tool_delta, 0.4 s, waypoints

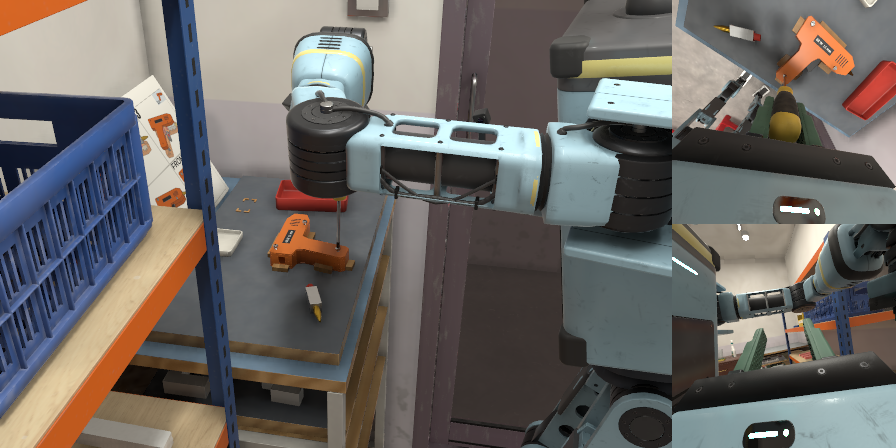R 192 436 991, -42 -48 -77, -87 -3 50, 52. L 6 497 1058, -1 100 0, -18 0 98, 29. Base. Camera 1571, 0 49 87, 100 0 0

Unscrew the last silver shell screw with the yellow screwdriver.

R500500500500499501500 L500504502501500405471 B500500500
